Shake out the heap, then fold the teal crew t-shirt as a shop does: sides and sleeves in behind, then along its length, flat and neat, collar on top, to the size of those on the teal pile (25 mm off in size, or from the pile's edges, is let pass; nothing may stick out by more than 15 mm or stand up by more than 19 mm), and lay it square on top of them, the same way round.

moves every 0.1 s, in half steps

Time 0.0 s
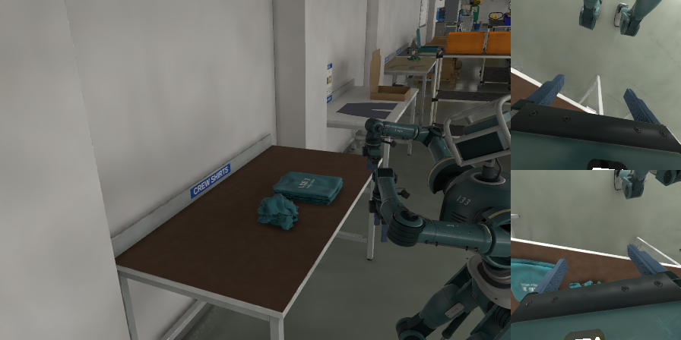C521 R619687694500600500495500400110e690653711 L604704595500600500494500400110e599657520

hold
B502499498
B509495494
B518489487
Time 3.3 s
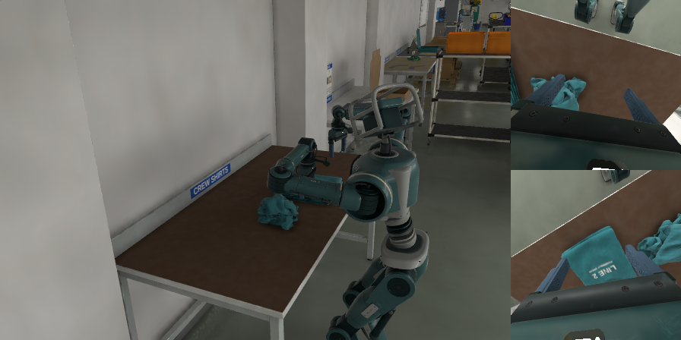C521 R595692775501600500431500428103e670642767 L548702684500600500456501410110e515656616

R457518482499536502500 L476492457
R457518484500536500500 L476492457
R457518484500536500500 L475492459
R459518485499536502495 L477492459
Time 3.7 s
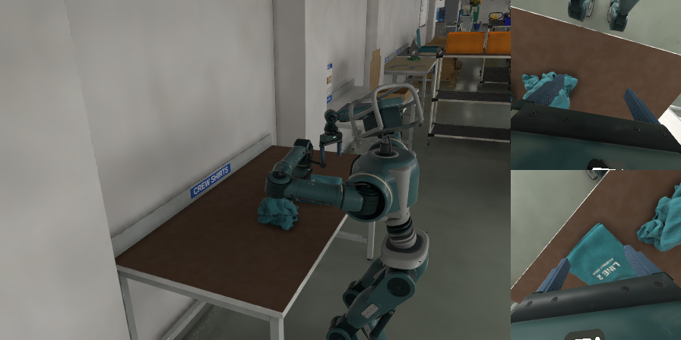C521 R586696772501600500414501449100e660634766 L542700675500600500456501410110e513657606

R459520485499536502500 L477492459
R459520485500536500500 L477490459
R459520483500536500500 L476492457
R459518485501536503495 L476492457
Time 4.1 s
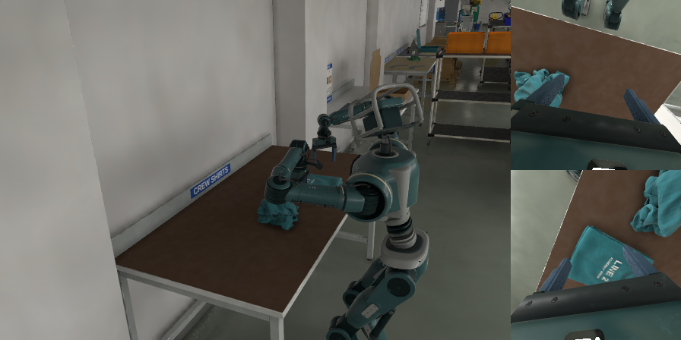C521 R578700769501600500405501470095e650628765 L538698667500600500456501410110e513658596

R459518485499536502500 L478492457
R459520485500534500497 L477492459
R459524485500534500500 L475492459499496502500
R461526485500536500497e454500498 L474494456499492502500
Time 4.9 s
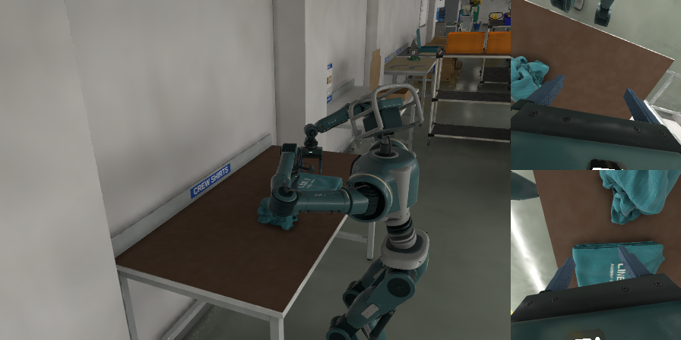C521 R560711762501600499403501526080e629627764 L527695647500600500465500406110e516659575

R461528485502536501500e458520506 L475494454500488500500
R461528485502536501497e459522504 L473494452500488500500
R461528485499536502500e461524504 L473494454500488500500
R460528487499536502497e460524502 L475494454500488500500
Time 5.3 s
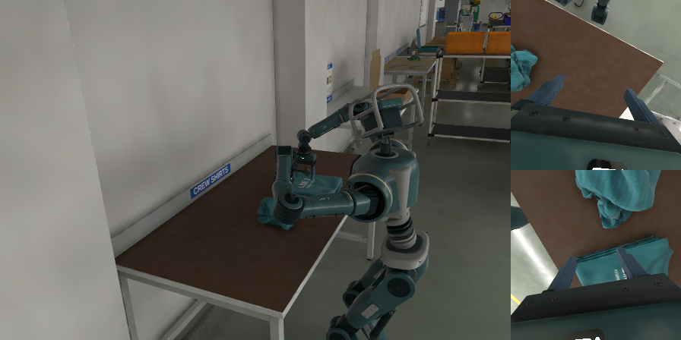C521 R551717759500600500414500551074e620632765 L521694637500600500473500404110e520660565

R462528488500536500500e457518497 L475494454500488500500
R462530486500534500496e456518494 L475496454498488499500
R461528485500534500500e457516491 L475494454498490499500
R461530485499536502497e457520491 L475494454500488500500
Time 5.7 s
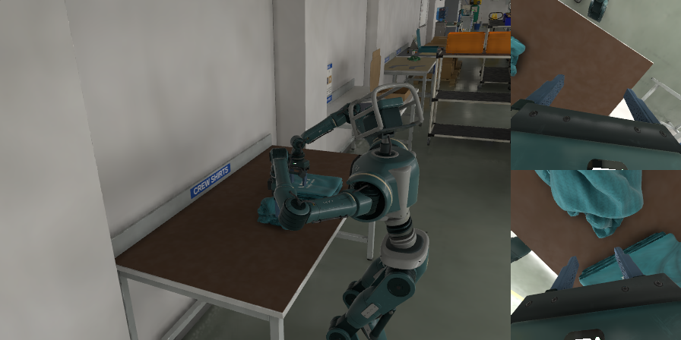C521 R543723757501600500430501571067e610636764 L516692627500600500481500402110e524661556

R461528485499536502500e459522491 L475494454500488500500
R464526487500532500500e464528495 L476494457499490502500
R477516493502520501500e478520497 L485496474499494502500
R492506498 L494500492
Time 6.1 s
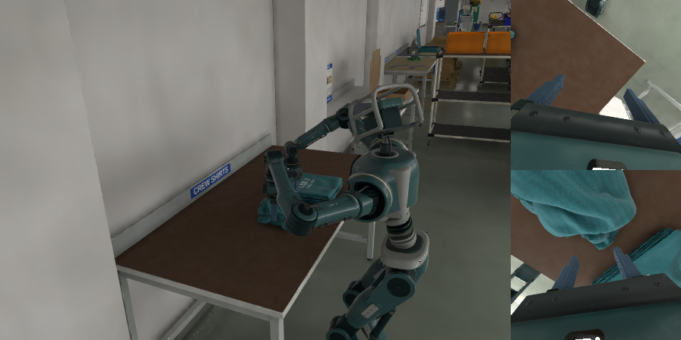C521 R536729754501600499447501585064e603640763 L511691619500600500488500401110e528662550

L500500500
R500500500
hold
R501498503500502500500
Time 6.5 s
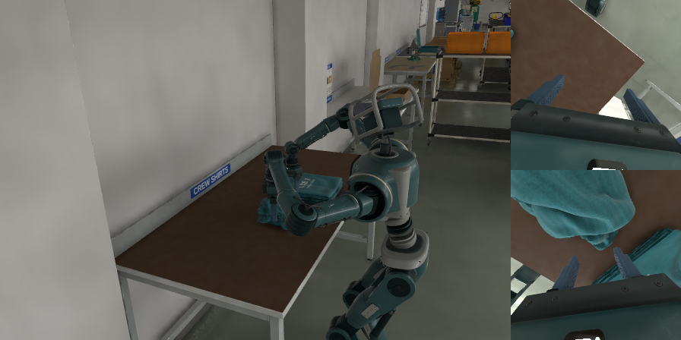C521 R536729754500600500448500585064e603640763 L511691619500600500489500401110e528662550

R502494507
R505488512499504502500
R507480519499506504500
R511474524498508506500
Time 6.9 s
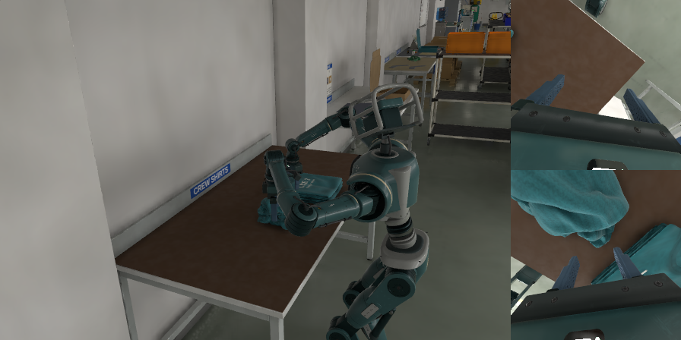C521 R537726757498600500451499587064e606639764 L511691619500600500488500401110e528662550

R513468531498510506500e533484508
R516464535498512508500e537480508
R518458537496514507500e545482510
R523454539495514509500e553484512
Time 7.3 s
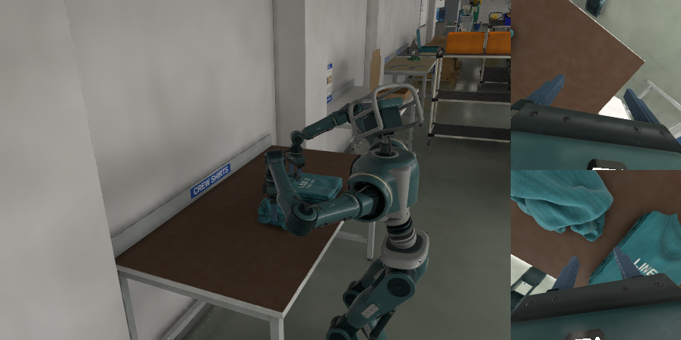C521 R540719763493600498458499591064e614636766 L511691619500600500488500401110e528662550

R527450542494516511500e562484511
R532448539491518514500e568488511
R534446538489518515500e572492510
R537446535488518517500e579498510
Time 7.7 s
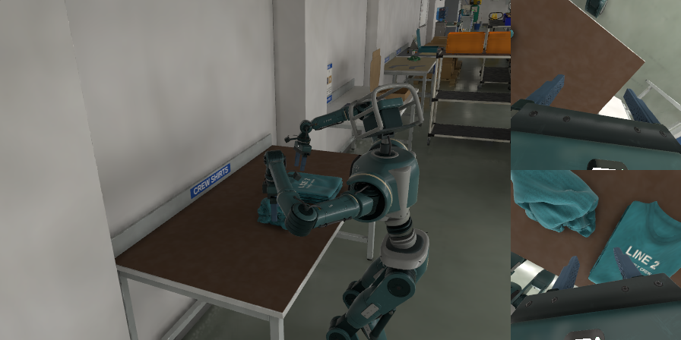C521 R548706773481598493471501596064e629633768 L511691619500600500488500401110e528662550

R538446531486518517500e581506511
R539448523481518519500e581512509
R538452518479516521500e582520507
R537454509478514524500e584532506
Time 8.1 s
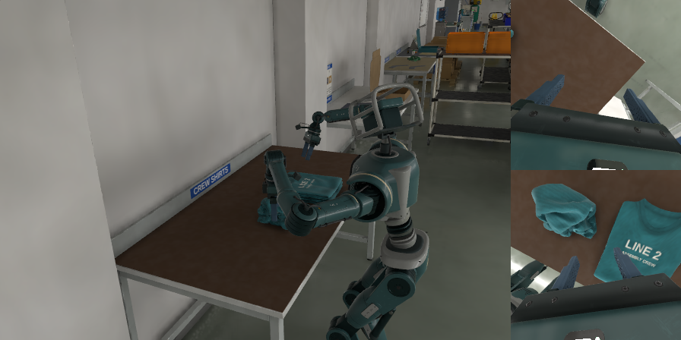C521 R556695778465592483483511598064e646636770 L511691619500600500488500401110e528662550

R533456502475510526500e578542506
R527462494470510528500e573554506
R512488487460514534500e565572508
R489524482449524536500e553594510
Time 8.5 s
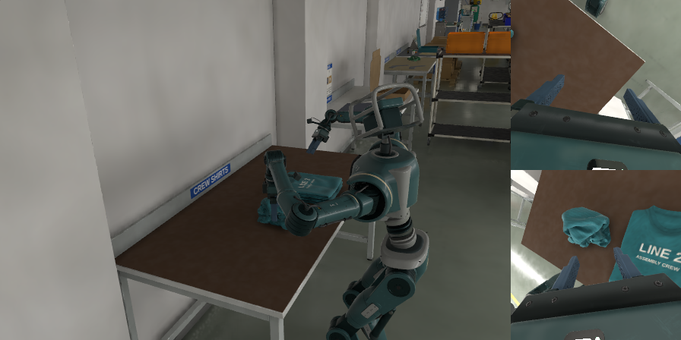C521 R560690776442574467488532594064e662648772 L511692619500600500488500401110e528662550

R474550481442530536500e539608510
R483552482457518529500e528598505
R499540483486498519500
R505528483507484511500e504562499 Le498500499
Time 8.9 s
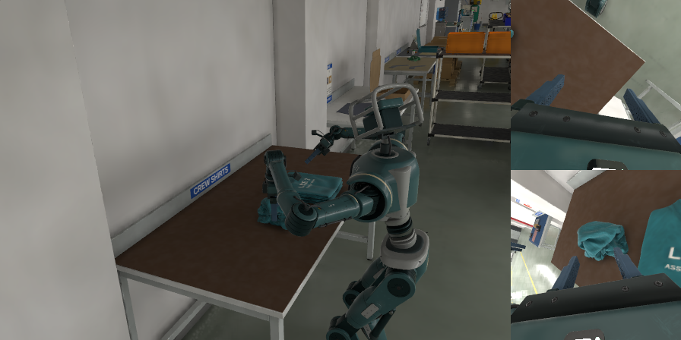C521 R558699773428554457489552585064e669668773 L511691619500600500488500401110e528662550

R503526478514478509500e497550501
R497526470516474509500e484550503
R489522463518470510500e475552505
R482522457518470510500e467546506
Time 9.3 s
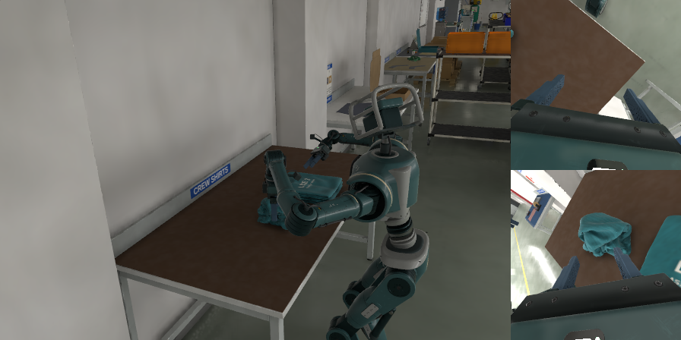C521 R556705765433555449467539586064e666679773 L511691619499600500488500401110e528662550

R478518451518468508500e462538507
R475520452515468505500e451536508
R475524461512474495500e445532508
R475532467509482486500e437526507
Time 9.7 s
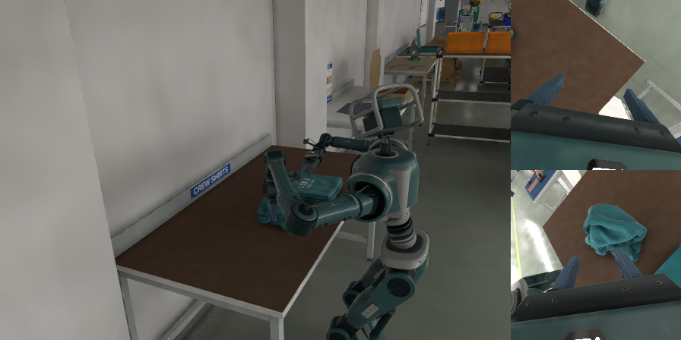C521 R551710755445560442449531580064e656687775 L511691619499600500488500401110e528662550

R476532469509486480500e437514507
R477528472512486476500e433506506
R476524476514486477500e429500505
R475520480517486478500e432492504
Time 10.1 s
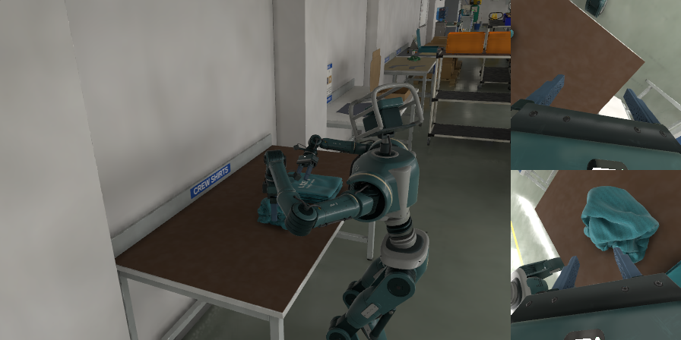C521 R546715750460571442446533577064e642689776 L511691619499600500488500401110e528662550

R478514483522488477500e434486502
R479508487524490478500e435478500
R482504492526492479500e435472499
R482500498527492481500e442470497
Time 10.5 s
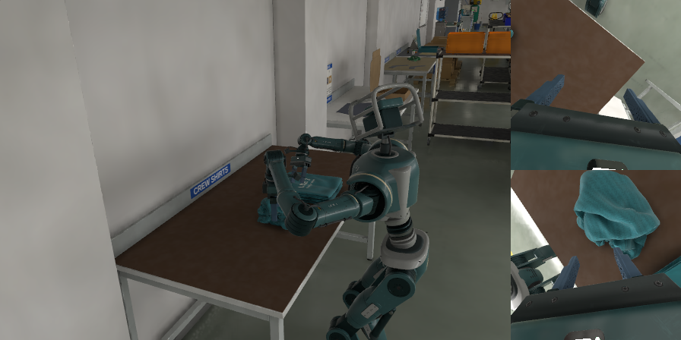C521 R541718747479587455444528578064e628685776 L511691619499600500488500401110e528662550

R484496503528494484500e451470495
R486492506528498484500e454464494
R488488511528498486500e460462494
R489484513527498488500e463464492
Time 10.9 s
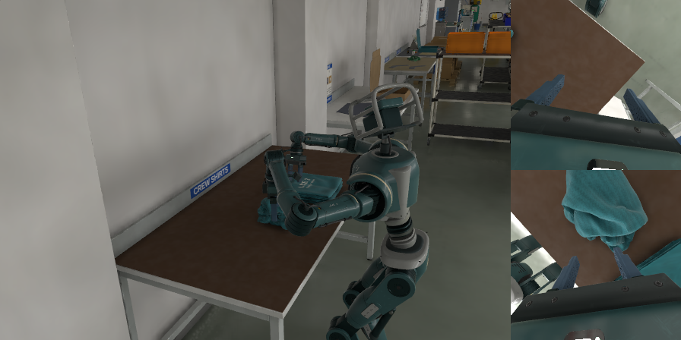C521 R538716749491596473445518581064e617677775 L511692619500600500488500401110e528662550

R491482516526500489500e467466492
R491482514524502491500e471464493
R493482515521502492500e473470492
R493484515519502493500e480474491
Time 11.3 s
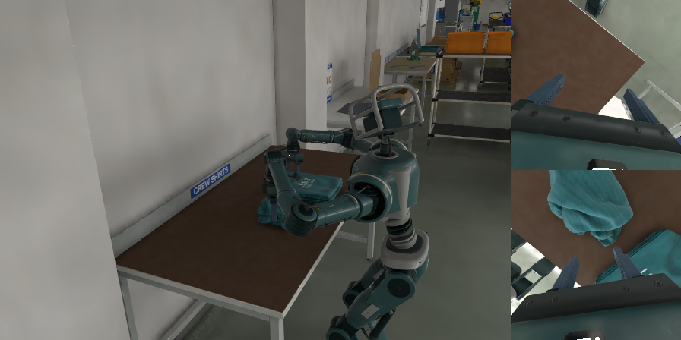C521 R537712752498599490446507584064e611671773 L511691619499600500488500401110e528662550

R494484511516502495500e483476493
R497488510514502496500e489482494
R498488508511502497500
R498494506
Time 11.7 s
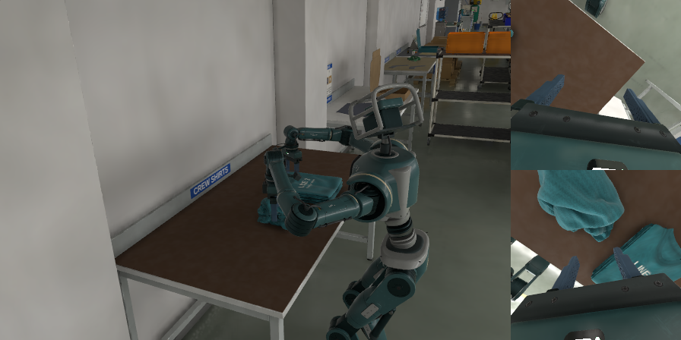C521 R536709754500600499448501585064e608666772 L511691619500600500488500401110e528662550

R499496504504500501500
R500500500502500501500
R500500500
R500500500
hold
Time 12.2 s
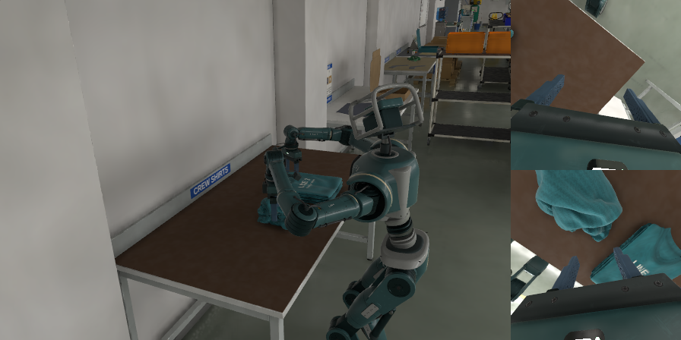C521 R536709754500600500448500585064e608666772 L511691619500600500488500401110e528662550

R500516500
R500550500
R500578500
R500588500
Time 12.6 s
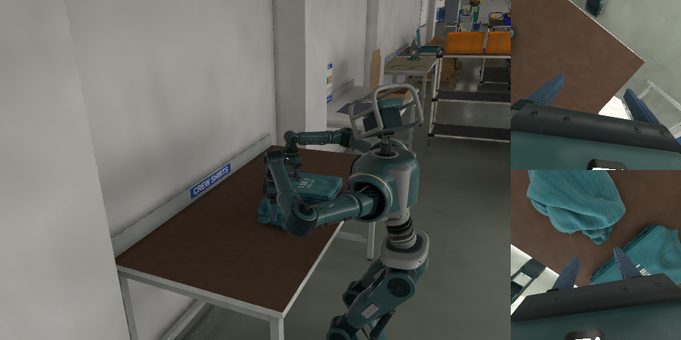C521 R536716754500600500448500585064e609670772 L511691619500600500488500401110e528662550

R498588499
R498588499498500499500
R498588499
R498586499
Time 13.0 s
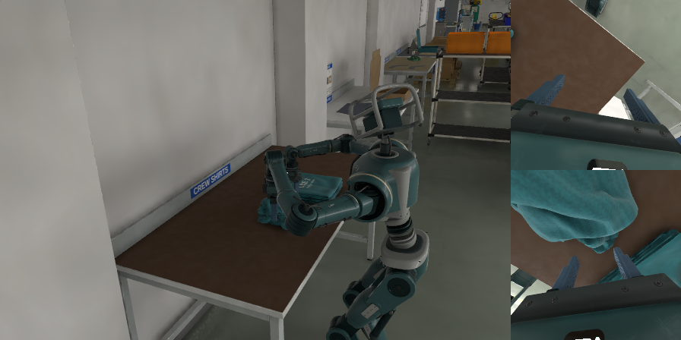C521 R536737754501600499448501585064e609678772 L511691619500600500488500401110e528662550

R499576502
R500556500
R498538499
R498530499
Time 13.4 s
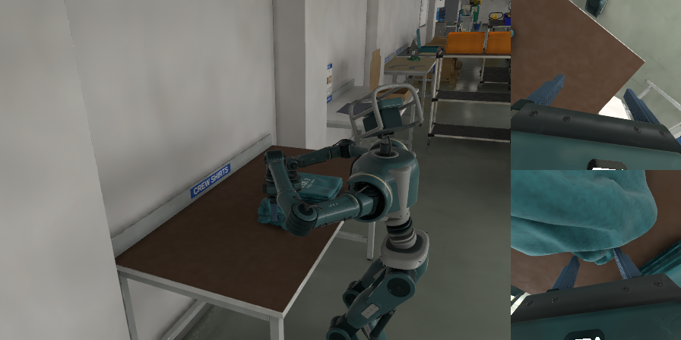C521 R536750754500600499448501585064e608683771 L511691619500600500488500401110e528662550

R500526500
hold
hold
R500500500500500500489
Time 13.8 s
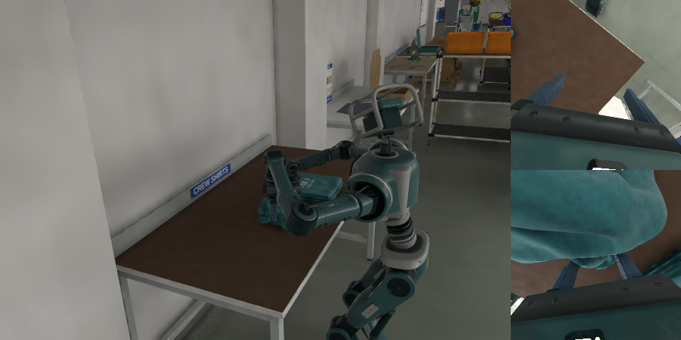C521 R536753754500600500447501585064e608685770 L511691619500600500488500401110e528662550

hold
hold
hold
R500500500500500500490
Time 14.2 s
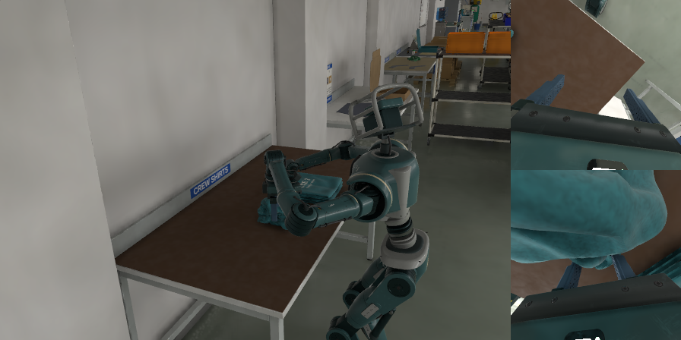C521 R536753754500600500447501585053e608685770 L511691619500600500488500401110e528662550

hold
hold
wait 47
R500500500500500500490
hold
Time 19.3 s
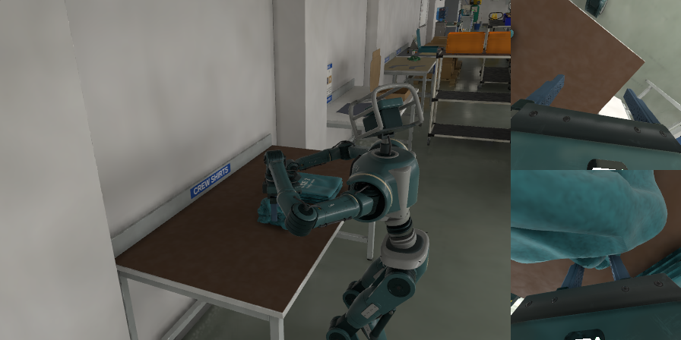C521 R536753754500600500447501585038e608685770 L511691619500600500488500401110e528662550

hold
R500500500500500500497
hold
hold
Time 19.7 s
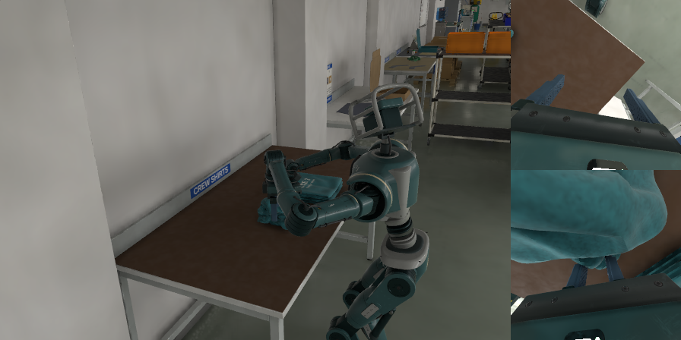C521 R536753754500600500447501585031e608685770 L511691619500600500488500401110e528662550

R500500500500500500490
hold
hold
hold
R500500500500500500490
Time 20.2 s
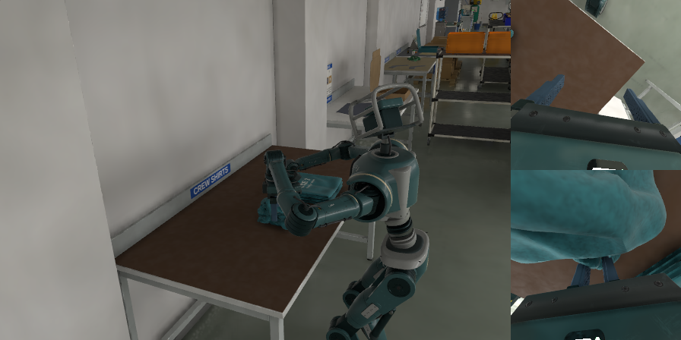C521 R536753754500600500447501585021e608685770 L511691619500600500488500401110e528662550

hold
hold
hold
R500500500500500500495
